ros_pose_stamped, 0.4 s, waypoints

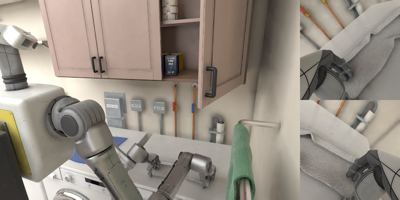R 504 -568 19, 7 -1 -100, 98 -19 7, 46, tips 14 20 134, 25 82 135, 6 82 135, -11 82 131. L 487 -284 20, 7 -1 -100, -99 13 -7, 47, tips 13 -19 134, 25 -82 135, 7 -82 136, -11 -83 131. Camera -328 -644 754, 87 38 -32, 39 -92 -5
right_pose: {position: {x: 0.5042, y: -0.5675, z: 0.0187}, orientation: {x: 0.770, y: 0.637, z: 0.023, w: 0.028}}
right_gripper: {position: 0.0457}
right_thumb: {thumb_x: 0.0135, thumb_y: 0.0199, thumb_z: 0.1343}
right_index: {index_x: 0.0249, index_y: 0.0818, index_z: 0.1351}
right_middle: {middle_x: 0.0065, middle_y: 0.0818, middle_z: 0.1349}
right_ring: {ring_x: -0.0113, ring_y: 0.0825, ring_z: 0.1314}
left_pose: {position: {x: 0.4870, y: -0.2840, z: 0.0204}, orientation: {x: -0.658, y: 0.752, z: -0.027, w: 0.021}}
left_gripper: {position: 0.0466}
left_thumb: {thumb_x: 0.0135, thumb_y: -0.0194, thumb_z: 0.1337}
left_index: {index_x: 0.0247, index_y: -0.0821, index_z: 0.1352}
left_middle: {middle_x: 0.0070, middle_y: -0.0822, middle_z: 0.1356}
left_ring: {ring_x: -0.0112, ring_y: -0.0826, ring_z: 0.1314}

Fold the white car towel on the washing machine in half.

right_pose: {position: {x: 0.5050, y: -0.5675, z: 0.0132}, orientation: {x: 0.770, y: 0.637, z: 0.021, w: 0.025}}
right_gripper: {position: 0.0220}
right_thumb: {thumb_x: 0.0150, thumb_y: 0.0280, thumb_z: 0.1344}
right_index: {index_x: 0.0248, index_y: 0.0756, index_z: 0.1362}
right_middle: {middle_x: 0.0065, middle_y: 0.0755, middle_z: 0.1357}
right_ring: {ring_x: -0.0112, ring_y: 0.0736, ring_z: 0.1314}
left_pose: {position: {x: 0.4872, y: -0.2841, z: 0.0191}, orientation: {x: -0.658, y: 0.753, z: -0.025, w: 0.020}}
left_gripper: {position: 0.0343}
left_thumb: {thumb_x: 0.0148, thumb_y: -0.0250, thumb_z: 0.1337}
left_index: {index_x: 0.0247, index_y: -0.0752, index_z: 0.1352}
left_middle: {middle_x: 0.0069, middle_y: -0.0745, middle_z: 0.1349}
left_ring: {ring_x: -0.0112, ring_y: -0.0737, ring_z: 0.1314}
